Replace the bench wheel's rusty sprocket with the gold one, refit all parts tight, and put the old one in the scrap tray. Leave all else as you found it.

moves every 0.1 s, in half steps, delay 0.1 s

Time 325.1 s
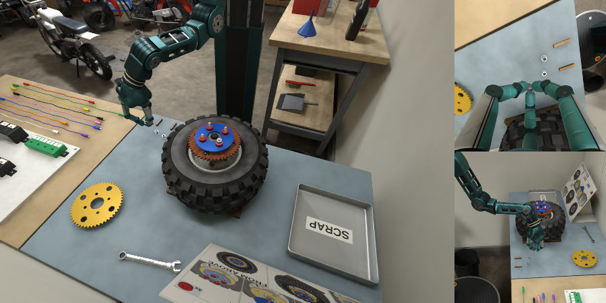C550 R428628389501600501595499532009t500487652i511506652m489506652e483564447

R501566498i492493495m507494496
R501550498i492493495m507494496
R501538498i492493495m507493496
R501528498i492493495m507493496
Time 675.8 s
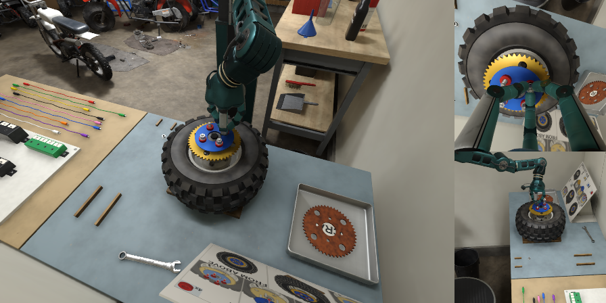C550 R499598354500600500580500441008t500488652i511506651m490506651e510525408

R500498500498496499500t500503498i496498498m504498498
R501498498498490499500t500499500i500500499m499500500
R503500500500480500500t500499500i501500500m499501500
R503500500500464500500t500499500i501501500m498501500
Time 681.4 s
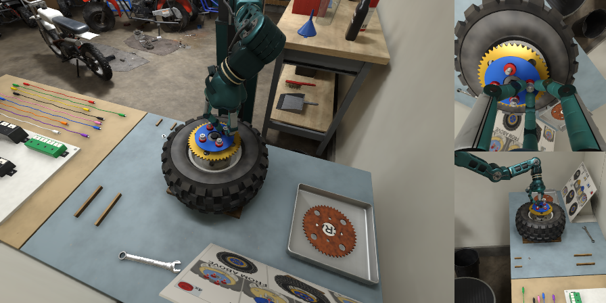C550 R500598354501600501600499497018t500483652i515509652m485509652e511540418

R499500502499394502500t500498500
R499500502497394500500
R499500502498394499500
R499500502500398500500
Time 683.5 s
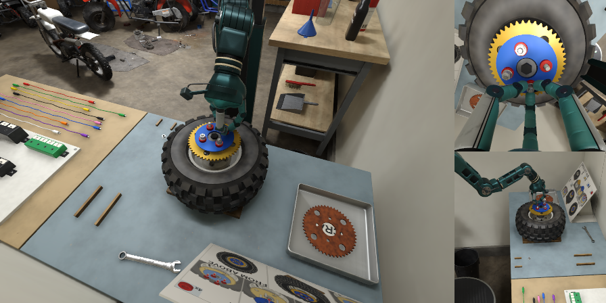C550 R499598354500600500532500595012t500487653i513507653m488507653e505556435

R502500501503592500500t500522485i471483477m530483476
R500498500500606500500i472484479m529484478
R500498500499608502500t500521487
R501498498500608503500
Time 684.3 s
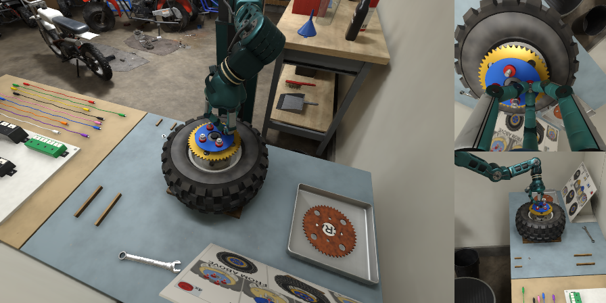C550 R499599354500600500597500474007t500488651i510506651m490506652e511539417

R500498500500552500500
R500498500500530500500
R500498500501516498500
hold
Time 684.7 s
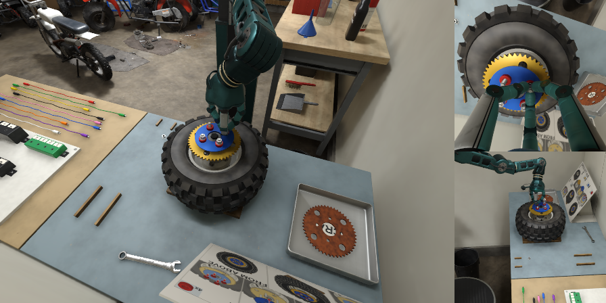C550 R499598354500600500581500442007t500488651i510506651m490506652e510527409

R500498500500502500500
hold
hold
hold
hold
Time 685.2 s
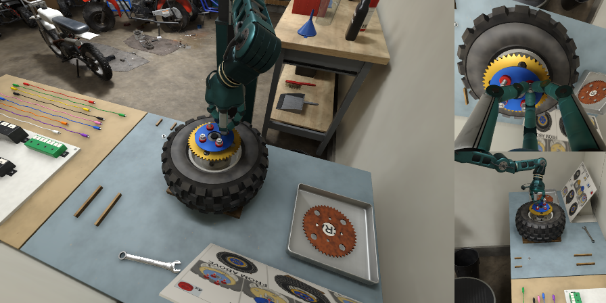C550 R499598354500600500580500440007t500489651i510506651m490506652e510526408

R501496498
hold
hold
R501496498500496500500t500512493i484491490m517490489
R501496498500490500500t500501499i498499499m502499499
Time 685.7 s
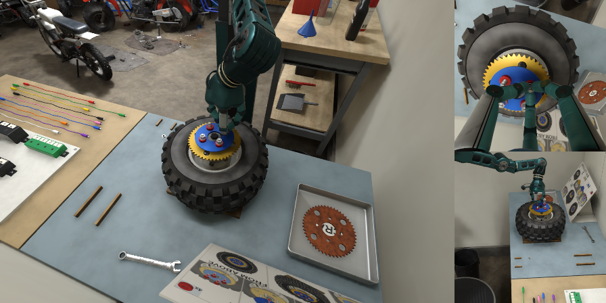C550 R499598354500600500580500440007t500488651i510506651m490506652e510525408

R501498498500480500500t500499500i501500500m499500500
R500498500500464500500t500499500i501500500m498501500
R500500500500434500500t500499500i501501500m498501500
R502502501500408500500t500498499i501501499m497502500
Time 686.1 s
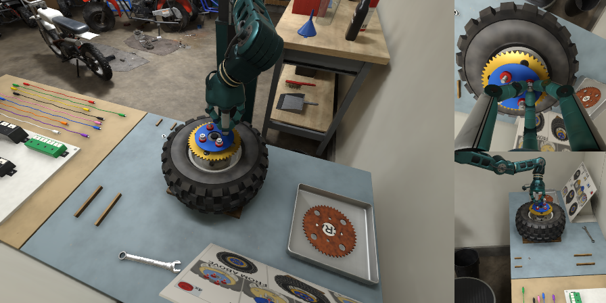C550 R499598354500600500589500455011t500486652i513507652m489507652e511531411

R500502503500396500500t500497499i503502499m497502500
R499502502498394499500
R499500502498392499500t500499500i501501500
R499500502499392502500t500499501i501501501m498501501
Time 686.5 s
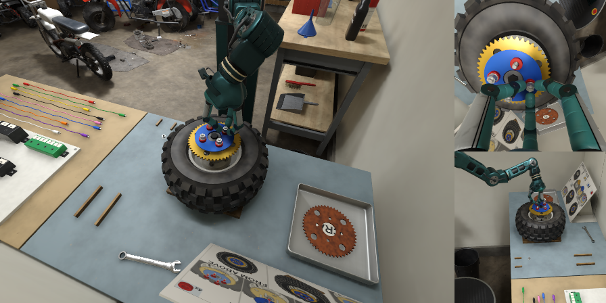C550 R500598354501600501596499528018t500483651i515509651m486508652e511547424

R499500502499394502500t500499501i501501501m498501500
R499502502500400500500t500498501m498501500
R497500500498424499500
R499500502498450499500i501501500
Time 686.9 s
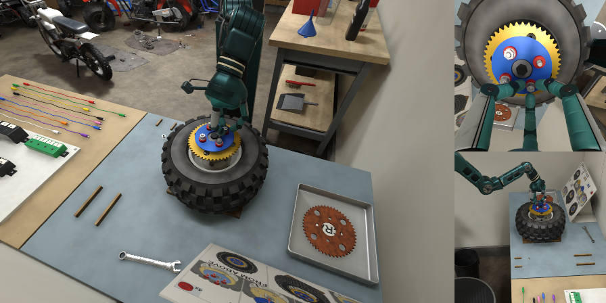C550 R500598354500600501547499588021t500481652i516509652m484509652e507555434

R500500500500472500500
R500502500500486500500
hold
R499500502500498500500
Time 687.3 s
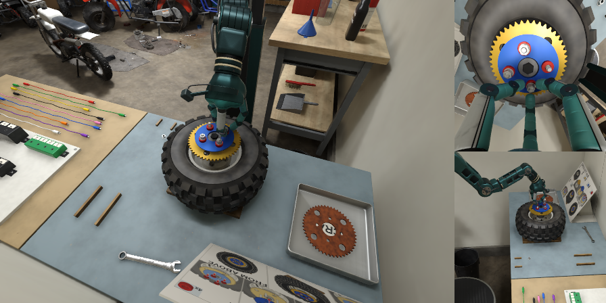C550 R499598354500600500522500597023t500480652i517510652m483510652e505556435

hold
hold
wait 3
R502502501
hold
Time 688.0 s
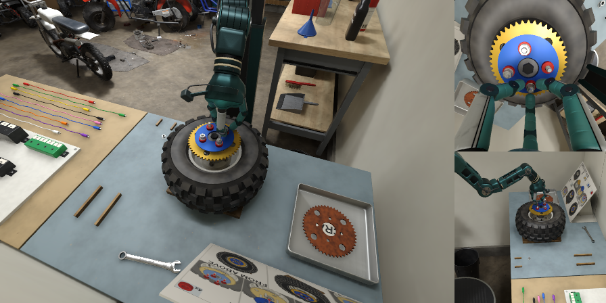C550 R499598354500600500521500598023t500480652i517510652m483510652e505556436

R500500500
hold
hold
R500500500500502500500t500504500i496498500m504498500
R500500500500504500500
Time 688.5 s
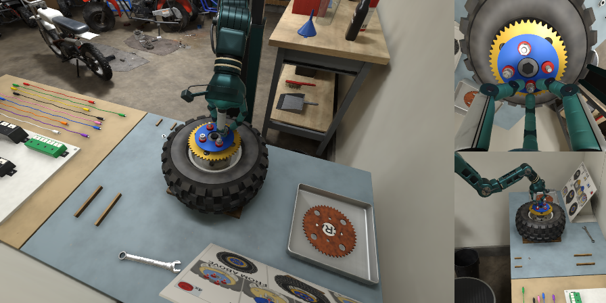C550 R499598354500600500522500598023t500480652i517510652m483510652e505556436

R500500500500504500500t500504500i496498500m504498500
R500500500500506500500t500504500i496498500m504498500
Rt500504500i496498500m504498500
R500500500500506500500t500504500i496498500m504498500
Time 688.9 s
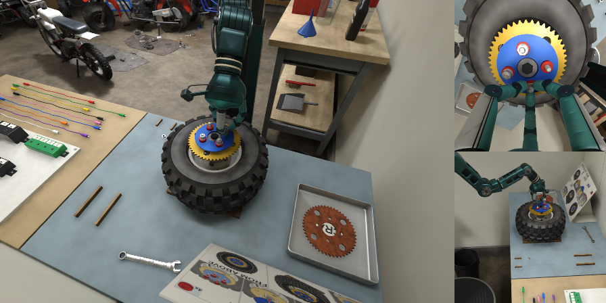C550 R499598354500600500525500597013t500486652i513507653m488507653e505556436

R500500500500512500500t500504498i494497497m506497497
R500500500500526500500t500512493i483490489m517490489
R500502500501558498500t500520487i474485479m527485479
R500500500501592498500t500522486i472484478m528484477
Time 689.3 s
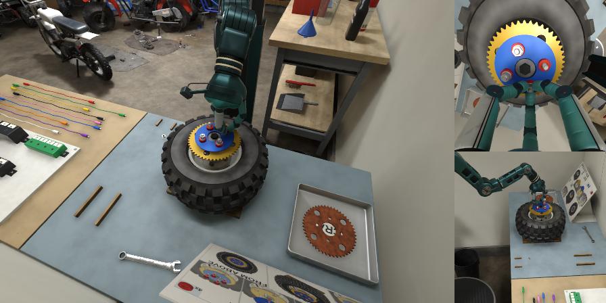C550 R499599354500600500541500591008t500488652i511506652m489506652e506556435

R500498500502606501500
R500498500500608503500
R501498498500610503500
R501498498500610500500
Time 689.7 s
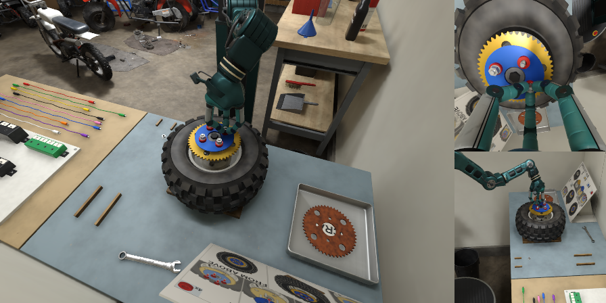C550 R499599354501600500594499534007t500488651i511506651m490506652e510550427

R501498498500608500500
R501498498502602501500
R500498500502580501500
R500498500500554500500
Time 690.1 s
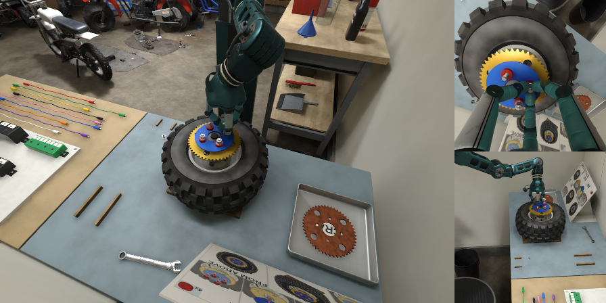C550 R499599354500600500591500459008t500488651i511506651m490506652e511535414

R500496500500530500500
R500496500500516500500
hold
hold
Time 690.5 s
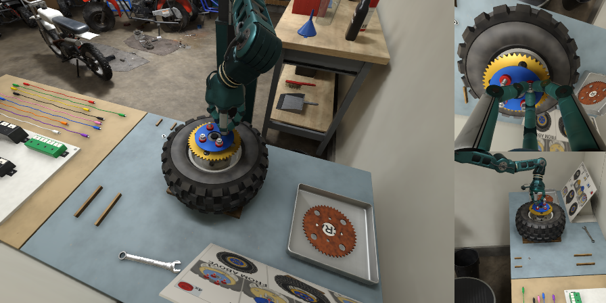C550 R499599354500600500581500441008t500488651i511506652m490506652e510526408

hold
hold
R500498500501498498500t500512494i483491490m517490490
R500498500501492498500t500501499i498499499m502499499
R503498500500482500500t500499500i501500500m499500500
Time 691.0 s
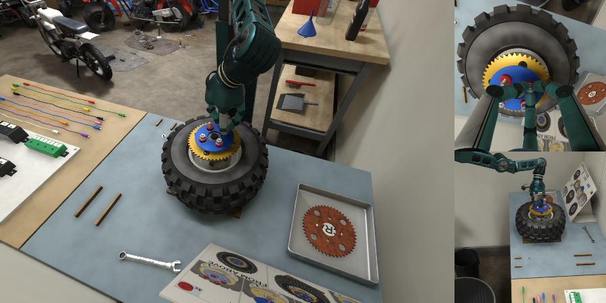C550 R499599354500600500582500443009t500488651i512507652m489506652e510526408

R503500500499466502500t500499500m499501500
R500500500500436500500t500499499i501501499m498501499
R500500500500408500500t500498499i502501499m497501499
R500500503500396500500t500495500i504502500m495503500
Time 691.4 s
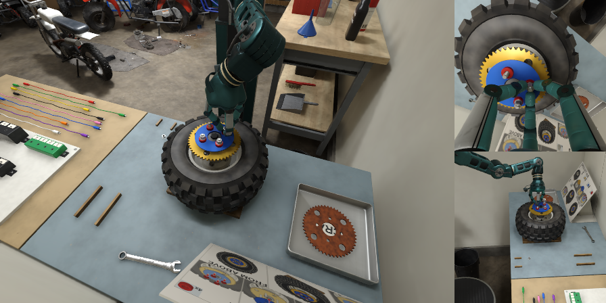C550 R499598354501600500597499478013t500485652i513508652m488507652e511535414

R500500503500394500500t500495501
R499502502500392500500t500497501m497502501
R499502502500394500500
R499500502498394499500
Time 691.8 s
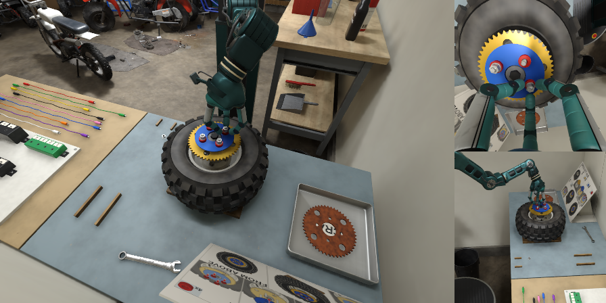C550 R500598354500600501583499556022t500480652i517510652m483510652e510550427

R499500502498398499500
R497500500497422500500
R497500500498450499500
R500500500500472500500
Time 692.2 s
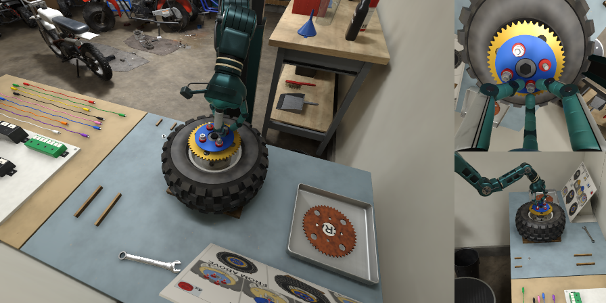C550 R499598354500600500531500595023t500480652i517510652m483510652e506556435

R500502500500486500500
hold
hold
hold
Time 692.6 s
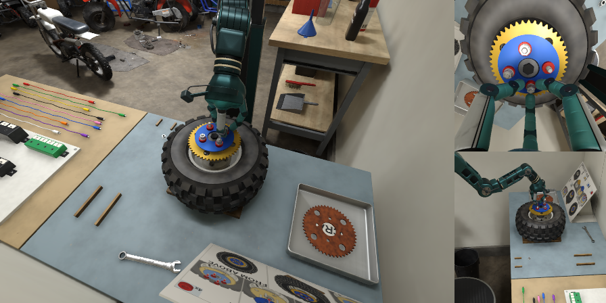C550 R499598354500600500522500598023t500480652i517510652m483510652e505556436

R500500503500502500500t500505500i496498500m504498500
R502500501500504500500
R500500500500504500500t500505500i496498500m504498500
R500498500500504500500t500505500i496498500m504498500
R500498500500506500500t500505500i496498500m504498500
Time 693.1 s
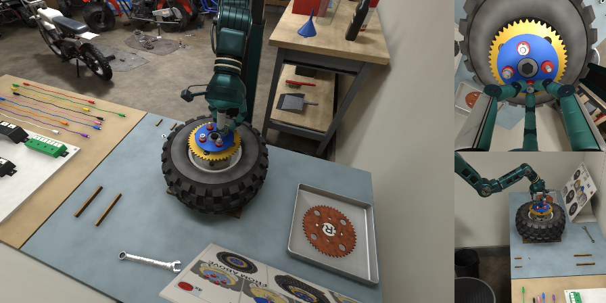C550 R499598354500600500524500597015t500485652i514508652m486508652e505557436

R500500500500506500500t500501499i499499499m501499499
R500500500500512500500t500509495i488493493m512493493
R500500500500526500500t500518489i477487484m522487484
R500500500500558500500t500524485i471483477m529483477
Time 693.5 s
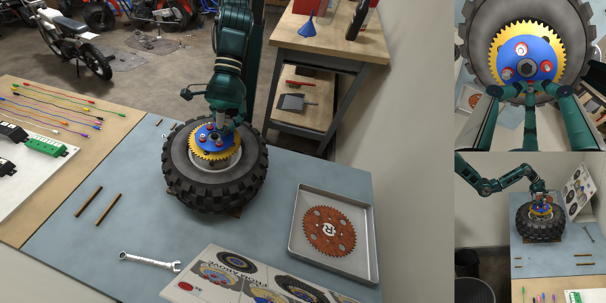C550 R499598354500600500530500595011t500486652i512507652m488507652e505556436

R502500501503592500500i472484478m528484478
R502498501502606501500t500521487
R503498500499608502500
R503498500500610500500i474485480
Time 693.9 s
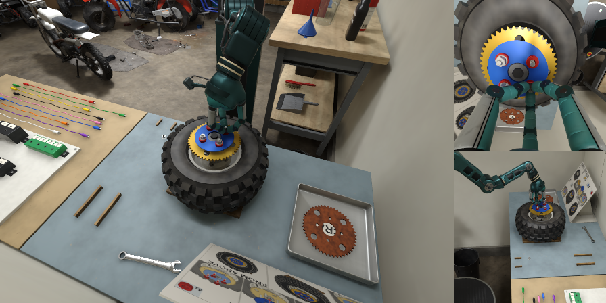C550 R499599354501600500579499562007t500489651i510506651m489506651e509552430

R501498498502610501500
R501500498502608501500
R501498498500604500500
R503498500501582498500
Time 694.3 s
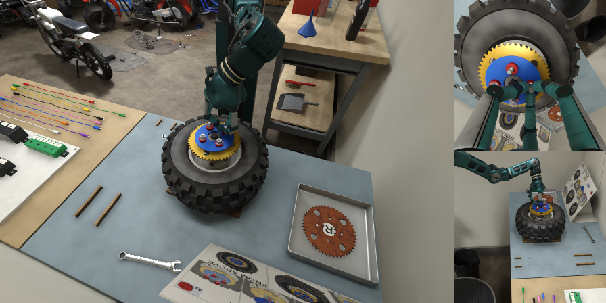C550 R499599354500600499599500484008t500489651i512507652m489506651e511540418

R506498500501554498500t500518489i471483478m526485480
R506500500501530498500
R504506501501516498500t500513492i470483476m524487482
Rt500514491i474485480
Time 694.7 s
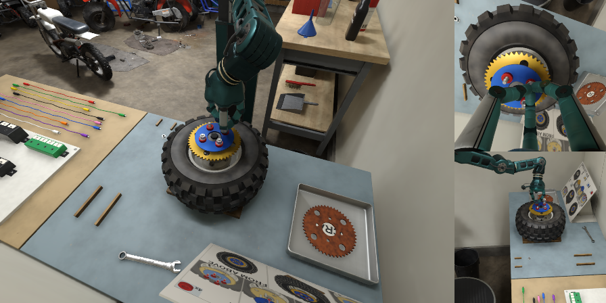C550 R499597354500600499582500443000t500495648i509505650m493504650e510527409

hold
hold
R504510501501496498500t500512492i477486482m521488483
R503510500501490498500t500503497i487493491m511494492
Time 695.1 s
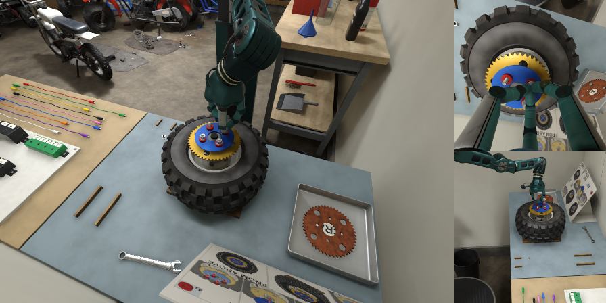C550 R499597354500600499580500440000t500495648i509505650m493504650e510526408

R503510500501476498500t500490503i501501500m496502501
R503510500501462498500t500485504i508505502m490506503
R503510500501432498500t500484505i509505502m488507503
R502508501501404498500t500488504i510506503m490506503
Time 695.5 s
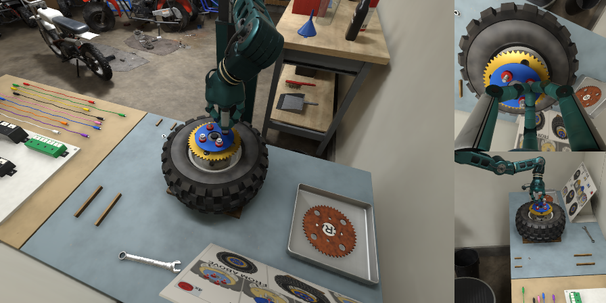C550 R499597354500600500589500453008t500487650i511506650m490506650e511531411

R500502503500394500500t500497501i504502501m497502501
R499500504499394502500t500502500i500500501
R500500503498392499500i499499500
R500500503498392499500
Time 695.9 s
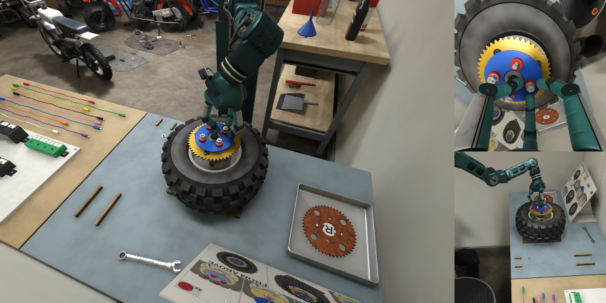C550 R499598354500600501596500527027t500478653i519511653m482511653e511547424

R499502502500394500500
R498502499500398500500
R498500499497422500500
R499500502498450499500
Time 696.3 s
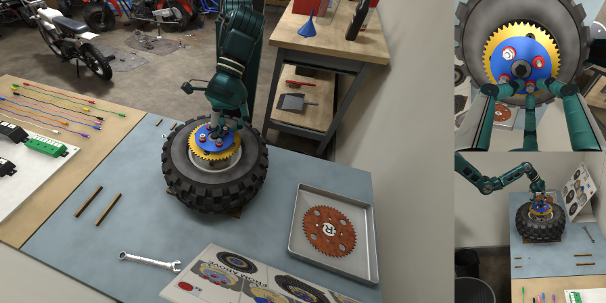C550 R500598354500600501547499589025t500480653i518510653m482510653e507555434

R499500502500472500500
R500500500500488500500
hold
R500500500500498500500
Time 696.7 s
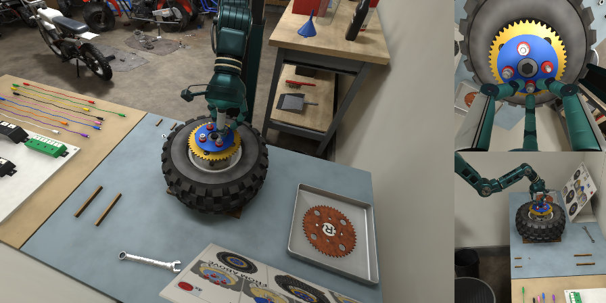C550 R499598354500600500522500597025t500480653i518510653m482510653e505556436

hold
hold
R500490500500506500500
R500480500500510500500
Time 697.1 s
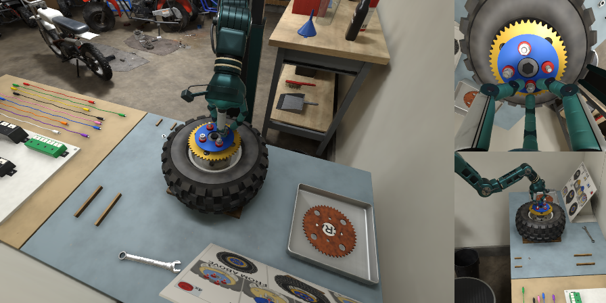C550 R499598354500600500521500598025t500480653i518510653m482510653e505556436

R500468500500512500500
R500462500501516498500
R500468500501514498500
R500480500500508500500
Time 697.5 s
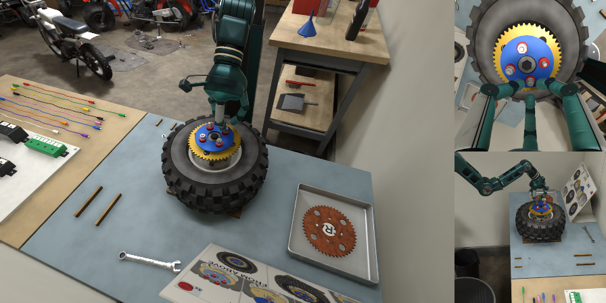C550 R499592354500600500531500595025t500480653i518510653m482510653e505555434

R500490500500504500500
R500494500500502500500
hold
hold
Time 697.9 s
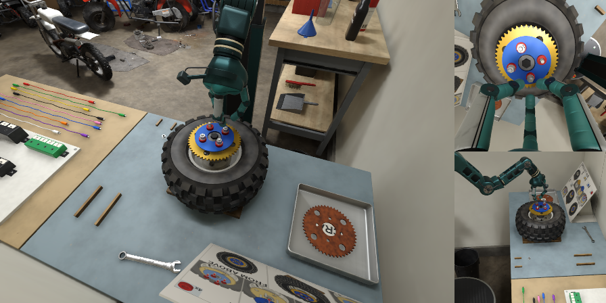C550 R499589354500600500535500594025t500480653i518510653m482510653e506554433

hold
B498500500
B493500500
B490500500
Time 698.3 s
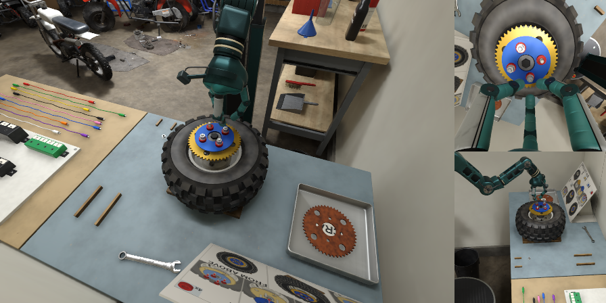C550 R499589355500600500535500594025t500480653i518510653m482510653e506554433

hold
hold
hold
hold
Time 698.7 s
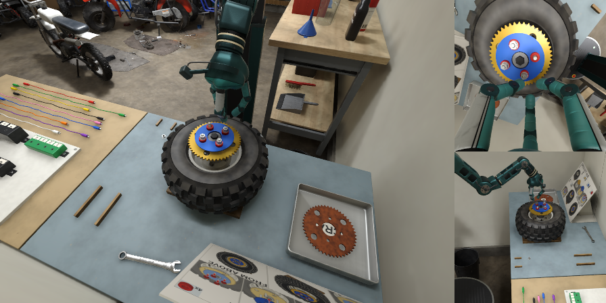C550 R500588358500600500535500594025t500480653i518510653m482510653e506554436

hold
hold
hold
hold
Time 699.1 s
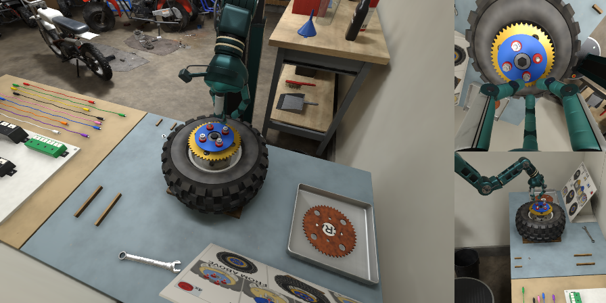C550 R500589357500600500535500594025t500480653i518510653m482510653e506554435

hold
hold
R486502507500506500500
R469500518500512500500
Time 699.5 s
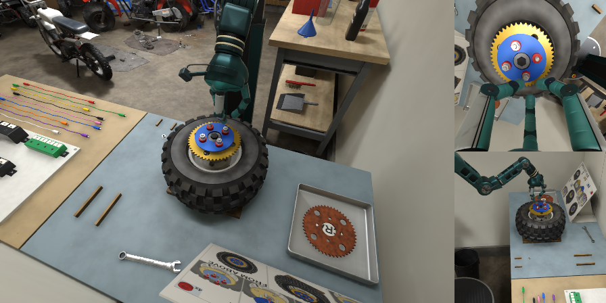C550 R500589357500600500535500594025t500480653i518510653m482510653e506554435

R447498531500520500500
R431498541500528500500
R420500548500534500500
R413500550500536500500
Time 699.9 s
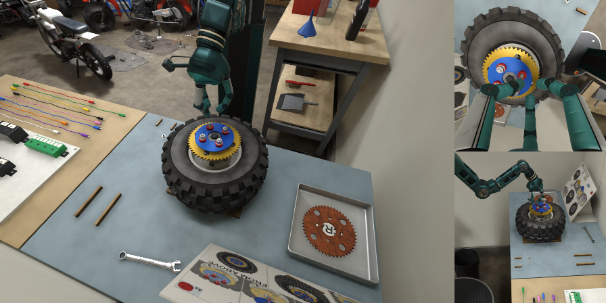C550 R487589365501600500551500586025t500480653i518510653m482510653e503557439

R409502551502536501500
R409502551502536501500
R412502551502536501500
R413502552502538501500
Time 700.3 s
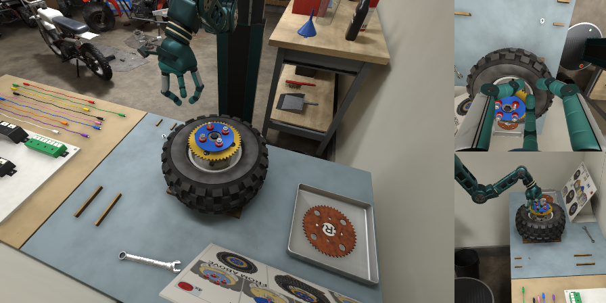C550 R467589376501600500573500568025t500480653i518510653m482510653e496560445

R420508548502538501500
R428514541502536501500
R439522535502536501500
R447532531500534500500
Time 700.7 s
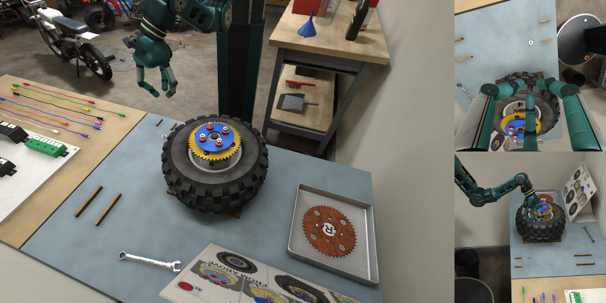C550 R450591386500600500589500545025t500480653i518510653m482510653e490561449

R448550530500524500500
R448568530502512501500
R461586524
R476598516499500502500
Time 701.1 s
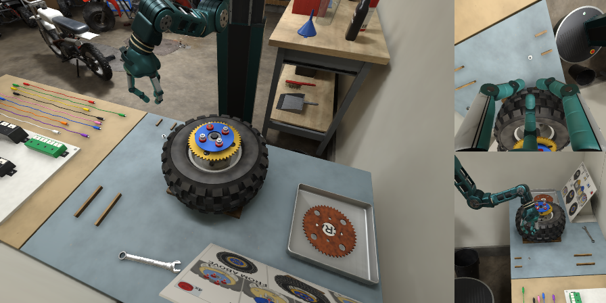C550 R439604393501600501595499530025t500480653i518510653m482510653e487562452

R488604508
R496604502
R500598500
R501586498
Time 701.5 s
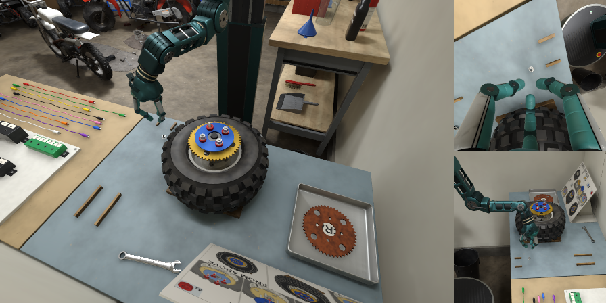C550 R436627395501600501595499530025t500480653i518510653m482510653e487563456

R501560498
R501534498
R500516500
R500508500
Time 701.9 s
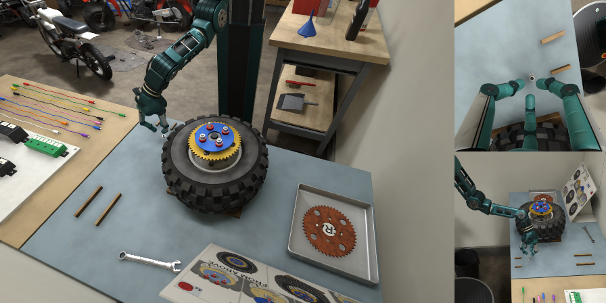C550 R436638394500600500595499531025t500480653i518510653m482510653e486562454

hold
hold
R500500500
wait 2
R502512501500494500500
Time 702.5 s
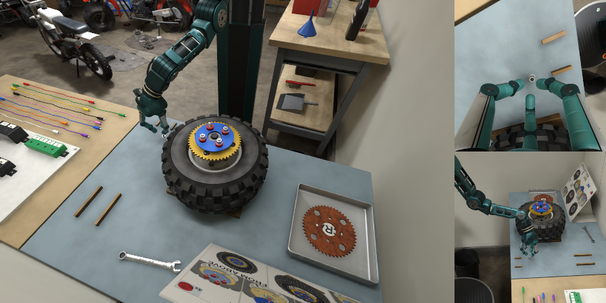C550 R436639394500600500595500531025t500480653i518510653m482510653e486562453

R503526503500488500500
R505534504500484500500
R505536504500484500500
R503530503500490500500
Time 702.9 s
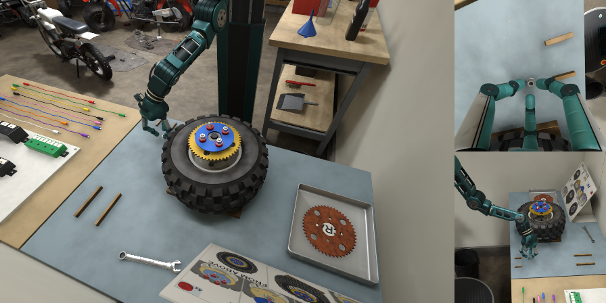C550 R437645395500600500592500539025t500480653i518510653m482510653e486562453

R502520501
R500510500
R500504500
R500502500
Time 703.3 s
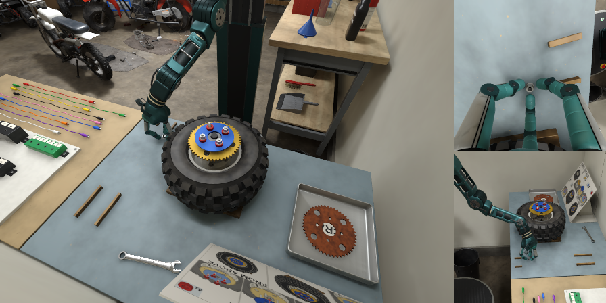C550 R437649395500600500591500542024t500480653i518510653m482510653e485561452

hold
Ri499500500m501500500
hold
Rt500503500i497498500m503499500
Rt500505500i495497500m504497500
Rt500505500m505497500
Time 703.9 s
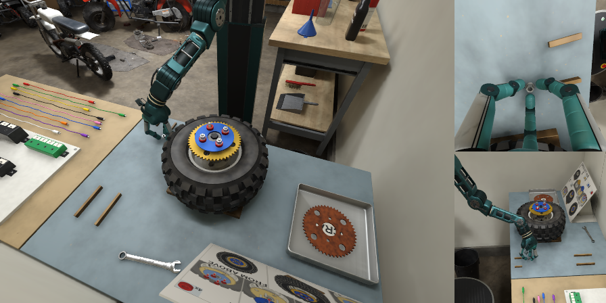C550 R437649395500600500591500542023t500481653i517510653m483510653e485561452

Rt500505500i495497500m505497500
Rt500505500i495497500m505497500
Rt500505500i495497500m505497500
Rt500502498i497498498m503498498
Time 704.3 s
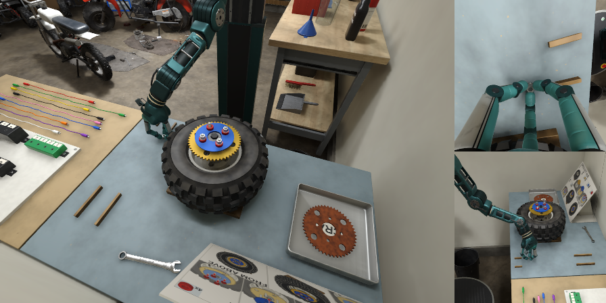C550 R437649395500600500591500542011t500487653i512507653m488507653e485561452

Rt500505496i493496495m507496495
Rt500508495i489494493m511494493
Rt500509496
hold
